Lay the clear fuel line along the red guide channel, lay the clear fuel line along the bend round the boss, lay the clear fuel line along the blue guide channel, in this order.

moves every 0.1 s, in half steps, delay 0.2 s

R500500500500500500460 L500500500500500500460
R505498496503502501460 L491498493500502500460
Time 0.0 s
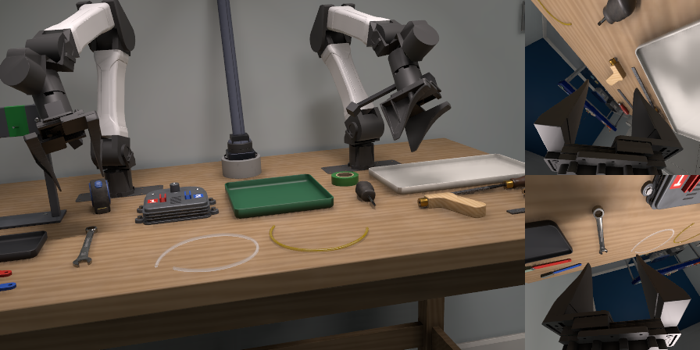C515 R413555482538578451591479537075 L569556513508576436565545562075

R514496491504506500460 L478496481501508497466
R527490477508512503479 L449492457502514495500
R547486461510516505500 L417484433503522492500
R561486451511520506500 L394482419505526490500
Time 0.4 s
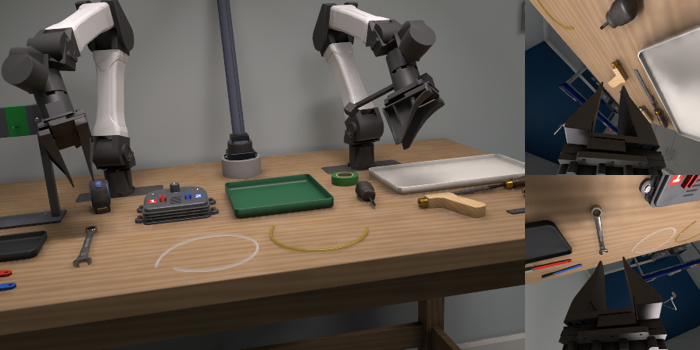C515 R415554481537579451592478534030 L566556511507577436567544560030

R563490452511524506500 L389486412504526488500
R566496453509526507500 L388494408504528488500
R568502455507526506500 L385500407505528490500
R569508456505526507500 L383506408505528490500
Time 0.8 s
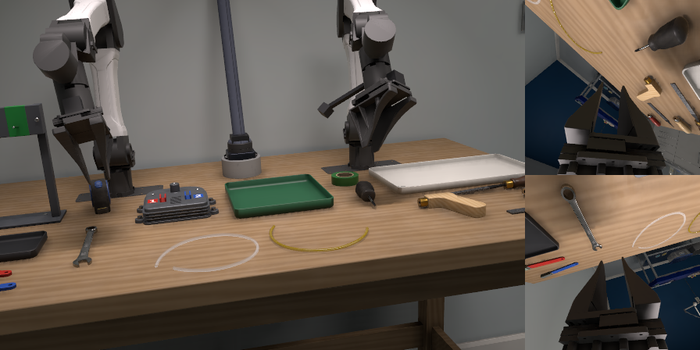C515 R427552472526584453596480518030 L546553494501578438580537548030

R569514456502526506500 L382514410502528489500
R566522455498526505500 L382520415502528489500
R563530457495526504500 L384524420502528489500
R558542461493526503500 L385534422501528487500
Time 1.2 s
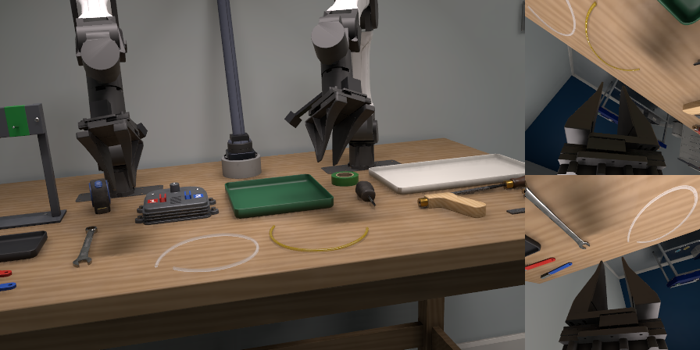C515 R440554463514586451599484499030 L523554476495579439590530532030

R549552466492524501500 L391548428501528487500
R538554475491524499500 L406560440501528487500
R524552484491522499500 L431562454500526489500
R512544493493516498500 L461554470501520491500
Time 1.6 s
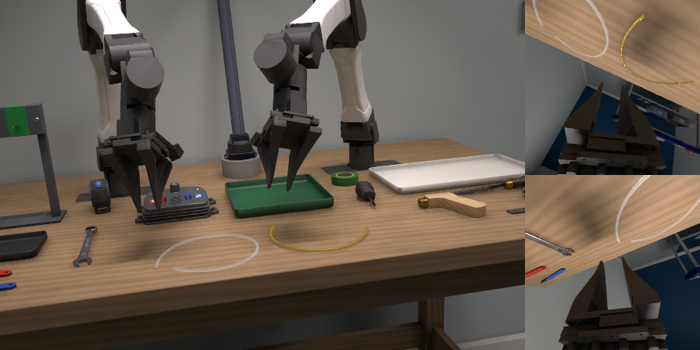C515 R451563455503584445597485483030 L501560460489580441596523514030

R507532495496510500500 L478540481500512494500
R503520497 L489522487499506496500
R502512499498502501500 L493510494
L494504496500502500500
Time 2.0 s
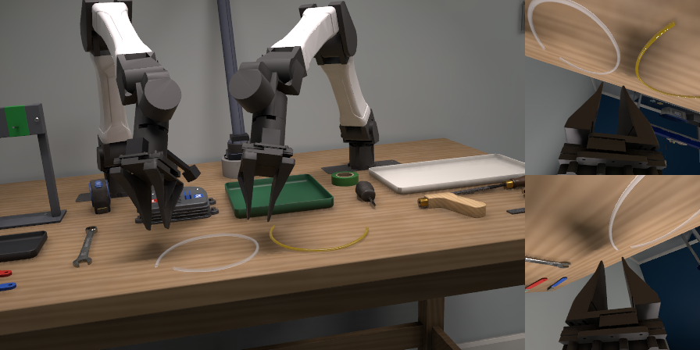C515 R453570453499581441595483474030 L493570455487581442598518503030

L497502497
R500502500500500500494 L497502499500502500494
R502506499 L494508502
R506512500 L492516501
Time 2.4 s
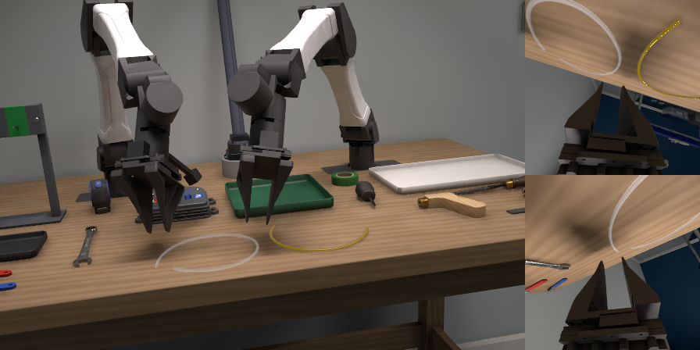C515 R453570453498581441595482473030 L493570454487580442598518502030

R506520498501502502500 L496526500
R506530498503504501500 L494536500501502497500
R504536499 L493540503
R502538499500504500500 L493542503
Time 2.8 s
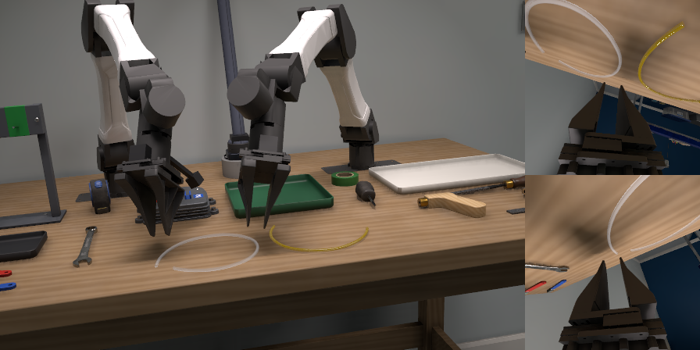C515 R454573453498580441595483473024 L492573454487580442598518502024

R503536501 L497542503
R503532501500504500500 L500540500501502497500
R500526500 L500532500
R500522500 L498530501
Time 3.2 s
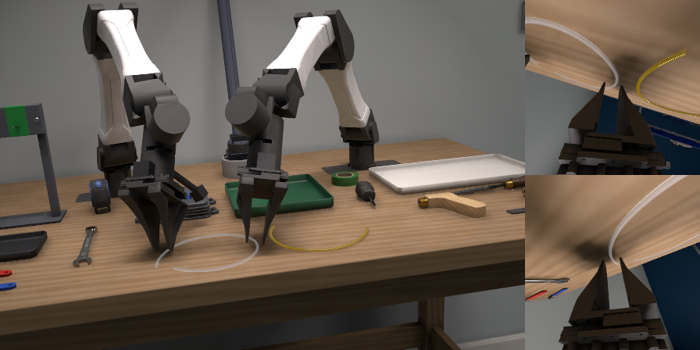C515 R455579453497581441594482471024 L492580454487581442599517501024

R503524501500500500488 L500532500501500497488
L498532501
R502522499502502499500
hold
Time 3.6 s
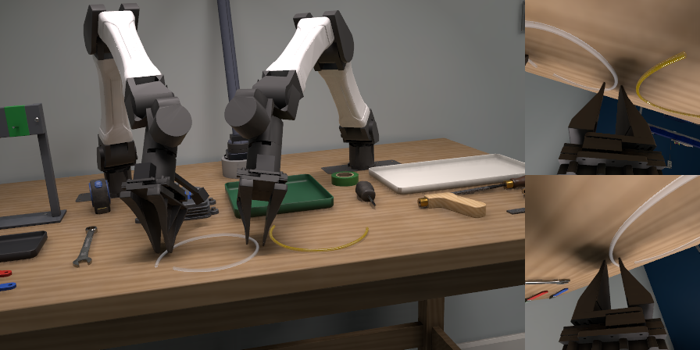C515 R454580453494580440594484470013 L492580454488580442599516500014

R507522497502500495487 L499530503502500499488
hold
L500530504
hold
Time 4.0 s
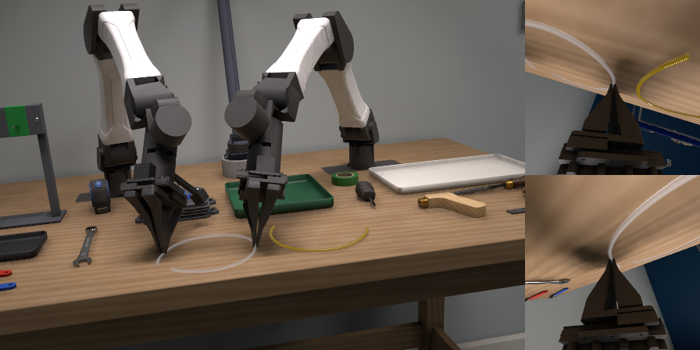C515 R454580452496580440594482470002 L492580454487580441599516500002

hold
R500516506506498498500 L500520504504500500500
R500506506505494496500 L498508507505500502500
R501490508505488492500 L492482512507498506500
R501470513506484487500 L489452517505496509500
R499450520504478483500 L487422522503494514500
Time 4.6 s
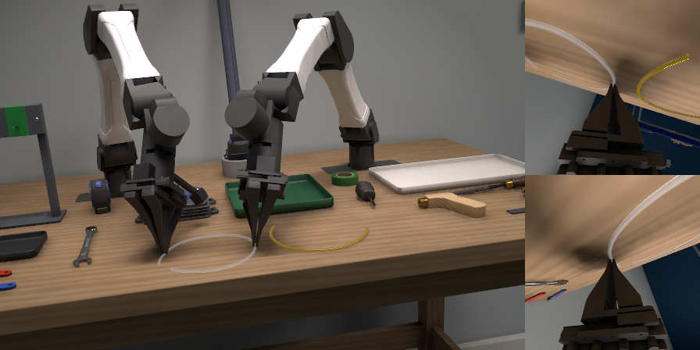C515 R455579452499580440594481472002 L491580454487580441599517501002

R497438527504476481500 L480402527500494517500
R497438536504474481500 L471396535498494518500
R495442543502474482500 L465404543498494518500
R493452554504474481500 L463418555500494517500
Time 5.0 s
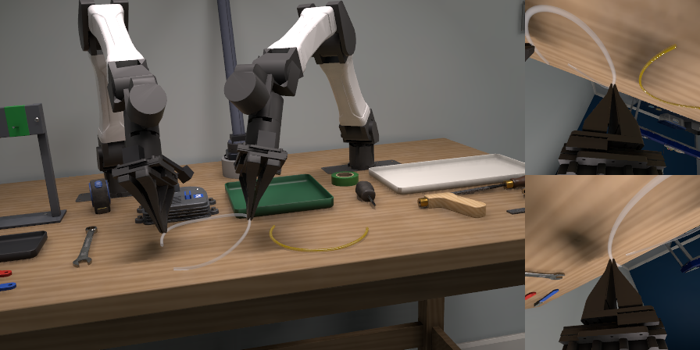C515 R455569456516581444594471485002 L489567460483581445597525506002

R489458560504474481500 L464432563500494517500
R488464563504474481500 L462446568502494516500
R488468563504474481500 L459456571504494516500
R490474564504474481500 L455460573503494514500
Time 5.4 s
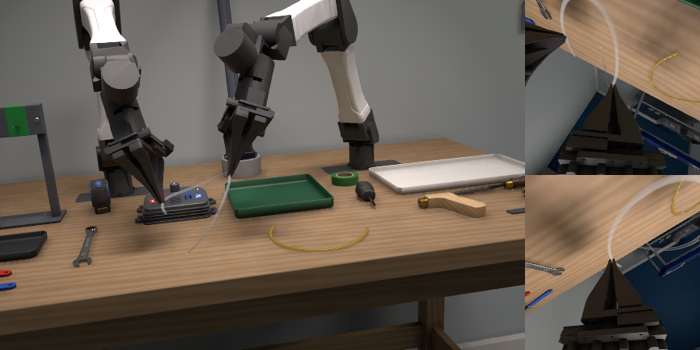C515 R453560466536579450591459502002 L482551470475578443593536509002

R490480568502476482500 L457464577503494514500
R489490571501482487500 L455468579502494512500
R487500571503488490500 L454472580
R485514566 L449480584501498502500
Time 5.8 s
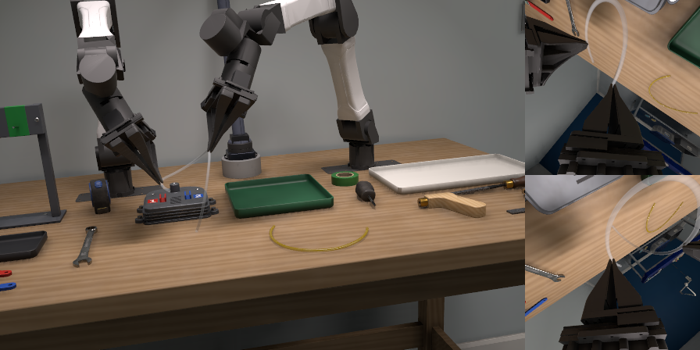C515 R451555479554574459584448516002 L472544485469577444588545514002

R484528560 L449490584
R489540543 L451500572
R495542526 L458510557
R497538510 L468518540
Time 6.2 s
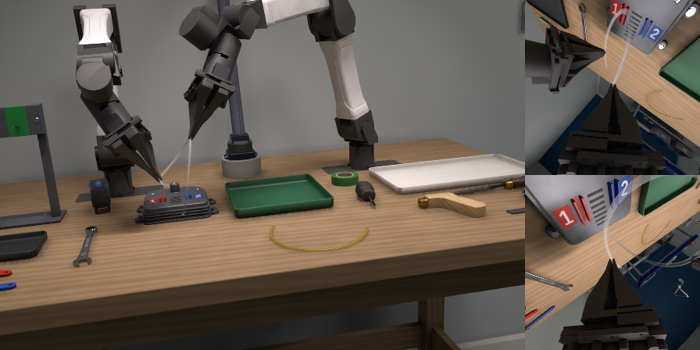C515 R448559492557573462582446518002 L462541501469577444587547515002

R497530503 L480526527
R501522502 L490528512
R501516502 L495524504
L498516501
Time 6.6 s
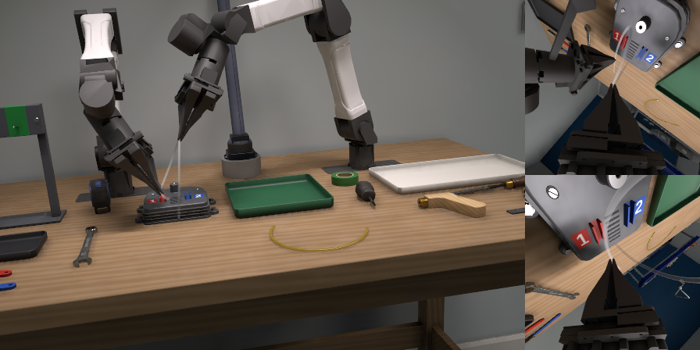C515 R447566494557573462582446519002 L456544508468576444587547515002

hold
hold
hold
R502506499 L498506501
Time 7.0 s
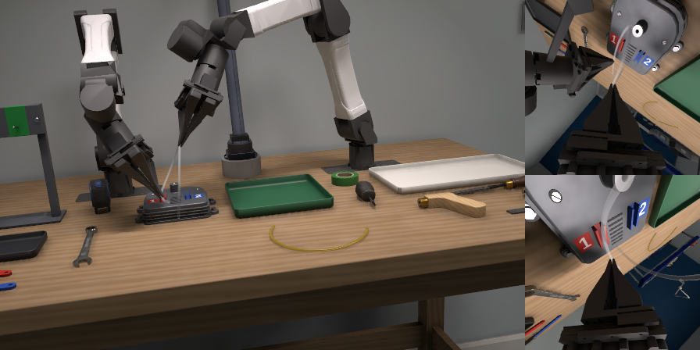C515 R447567494557573462582446519002 L456546509469577444587547515002

R503510501497500499500 L498510501
R503514501497502499500 L498514501
R503516501497502499500 L498518501
R502516499496502500500 L498520501
R502516499496504500500 L498520501
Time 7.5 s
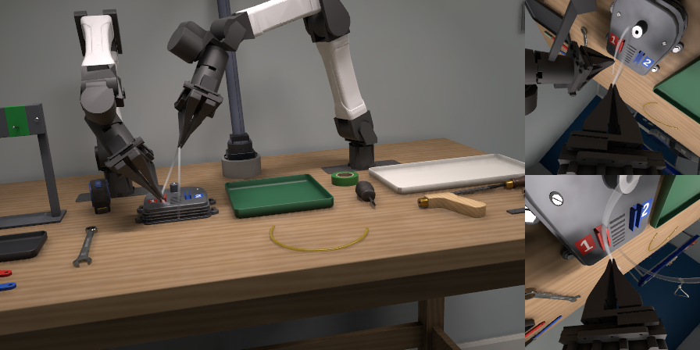C515 R448568494557572461582445519002 L456547509469576444587547515002

R503514501 L498518501
R503514501498502501500
R503514501498500501500 L500508500
hold
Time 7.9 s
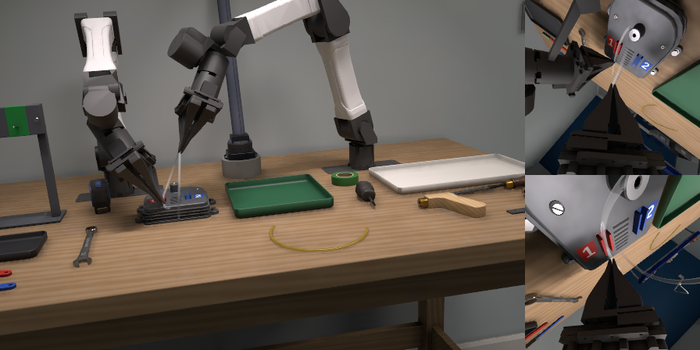C515 R448570494557571458582445518002 L455550509468576444587547515002

L499508503
hold
hold
L503512501500498500500
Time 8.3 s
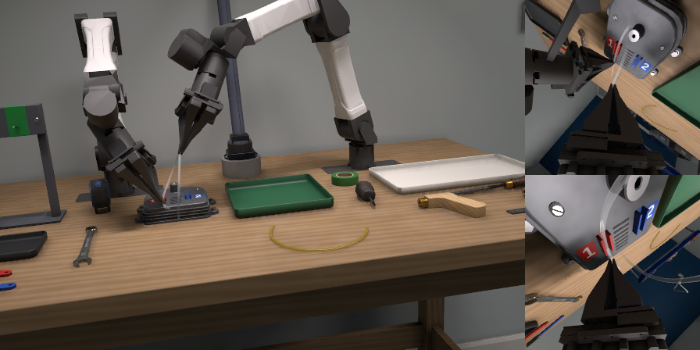C515 R448570494557570457582445519002 L455550509468576444587547515002

L506520500
L511532500499496503500
L511538500497494503500
L512542493498492505500
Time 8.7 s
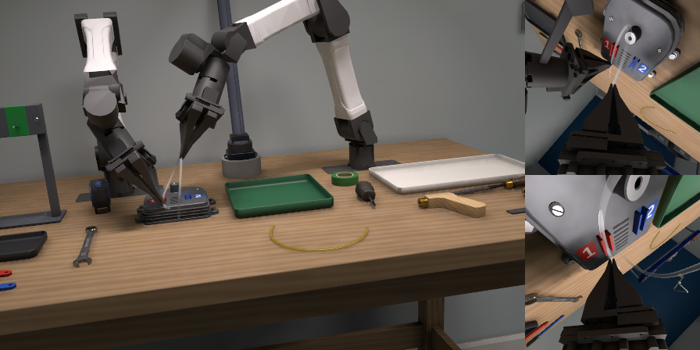C515 R448570494557570457582445519002 L456553508469576443587547516002

L511542485496490506500
L509540479496490506500
L507536474495492504500
L502532467497492503500
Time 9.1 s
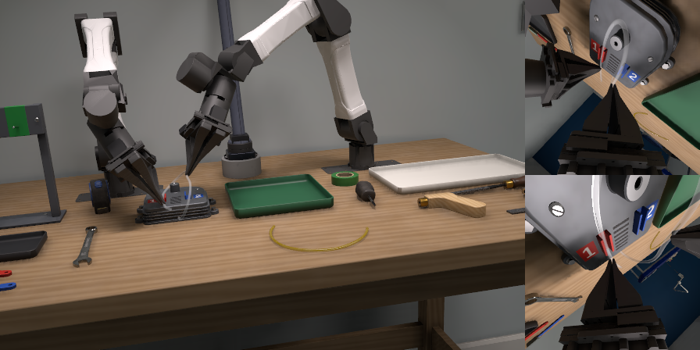C515 R448570494557570457582445519002 L459562507470574440584550520002

L502530465497490503500
L500524468499490503500
L501516474499492503500
L499508481499494503500
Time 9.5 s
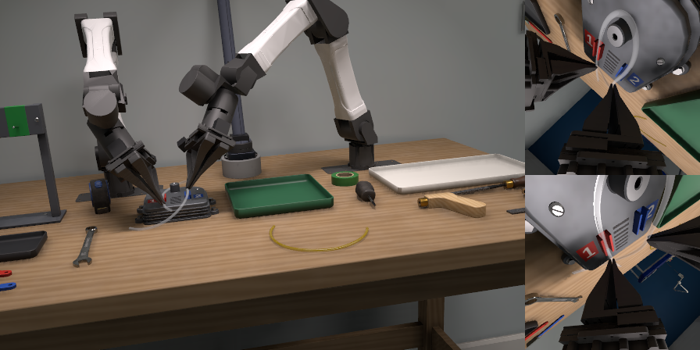C515 R448570494557570457582445519002 L459567501471572437582553523002

L497502486
hold
hold
hold
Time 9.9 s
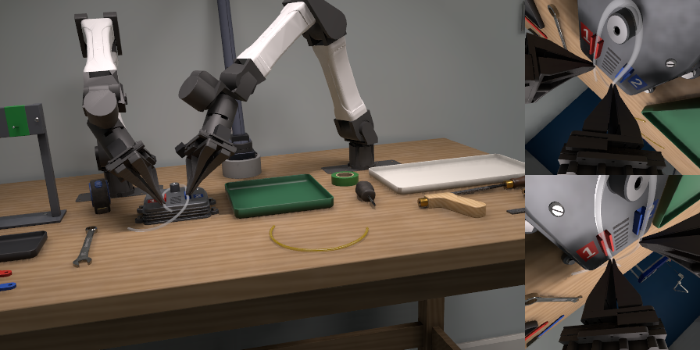C515 R448570494557570457582445519002 L459569499473572436581553526002

L500500494496496501500
L501502497
L505510496496496500500
L506516498496496500500
L505516496494494500500
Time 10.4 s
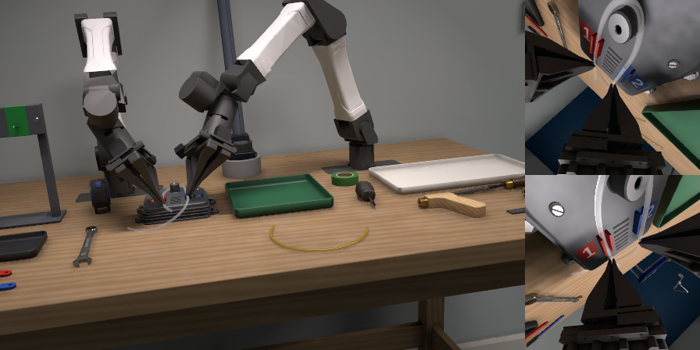C515 R448570494557570457582445519002 L459569499473571435580554526002

L504514494493494498500
L503512492
hold
L503512497
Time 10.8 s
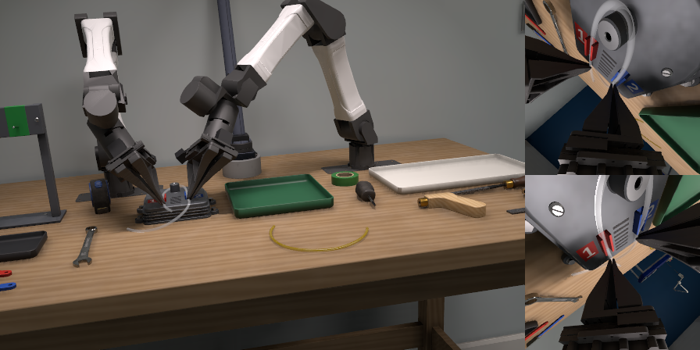C515 R448570494557570457582445519002 L459571499474569432580555525002

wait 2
R502510506 L504510499495498498500
R501506513 L504506500490498497500
R501504519 L504504500492496497500
R500504522 L505504502494498496500
R499502520 L504504505
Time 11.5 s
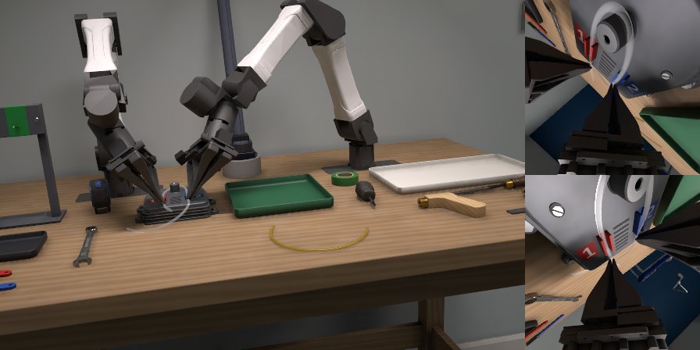C515 R448570495557570457582446519002 L459571499474567430580556524002

R498504516
R498504511
hold
hold
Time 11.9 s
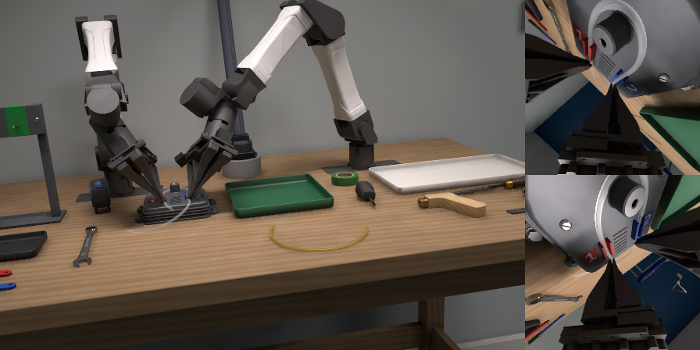C515 R448570497557570457582446519002 L459571499476565428580556523002

R498504507503500501513 L504504505499500498513
L504502505
R498508507503500501500
R496510506
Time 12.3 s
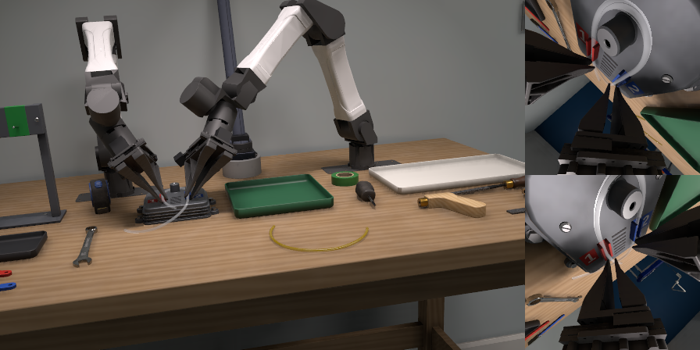C515 R448569497558569456581445520015 L458570499474564427579557522015

hold
R496508506 L508508505
R496506506503500503518 L509506507503500497519
R493502509 L511502511
R483500511 L512498521
R471490513 L523498527
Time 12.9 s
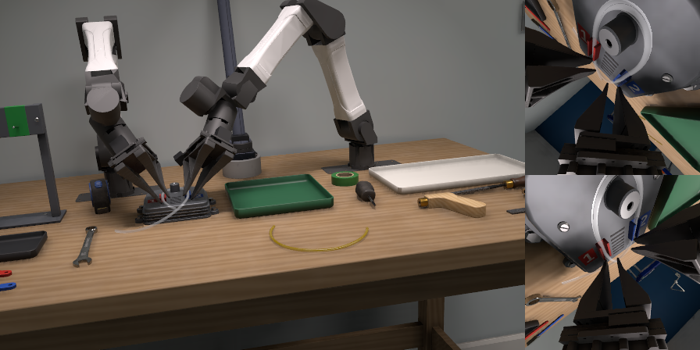C515 R449568497559568457580444521026 L458570499475564427579557523019

R462472512 L527482530
R450450509 L532456533
R444438504 L539438530
R440434493 L553434520
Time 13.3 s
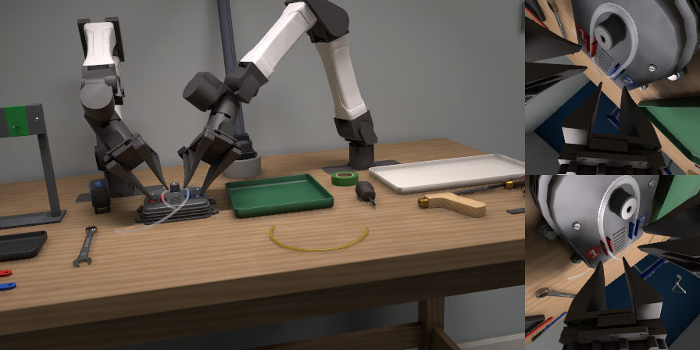C515 R444566500557570458581445519033 L461568503476566428580555523034

R442438482 L560442511
R454452479 L550458507
R470468484 L535474502
R486486492 L520490501
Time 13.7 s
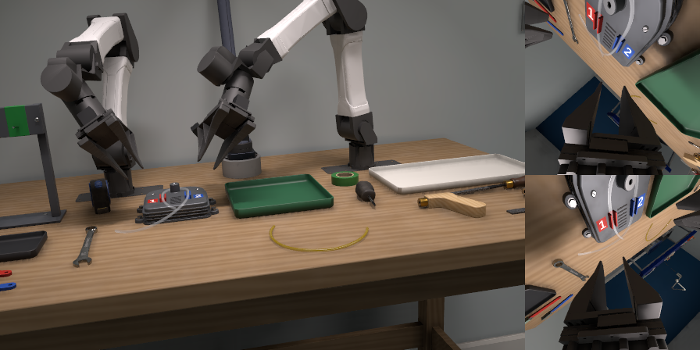C515 R432554499556571457582446519033 L470555507475565428580556523034

R494494496
L504498500
hold
hold
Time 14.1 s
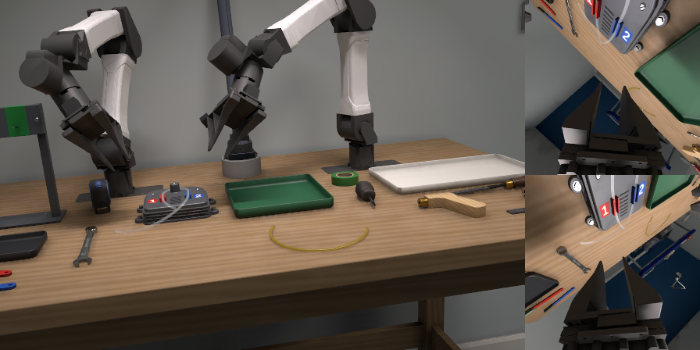C515 R428550497557571457582446519033 L475552507476565428580555523034

hold
hold
hold
hold
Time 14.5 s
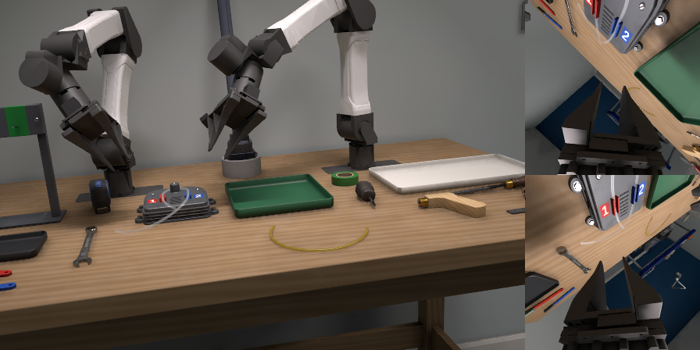C515 R428550497557571458582446519033 L475552507476565428580555523034

hold
hold
hold
hold
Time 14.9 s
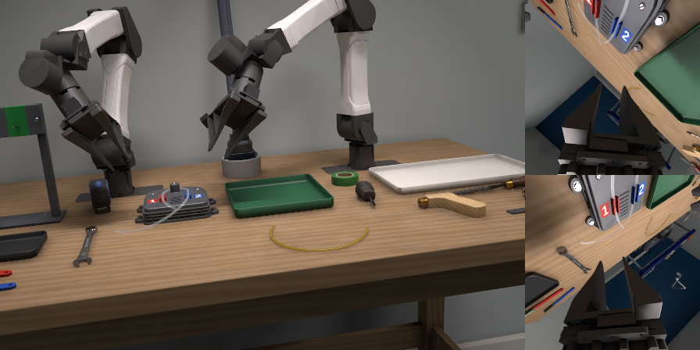C515 R428550497557571458582446519033 L475552507476565428580555523034

done
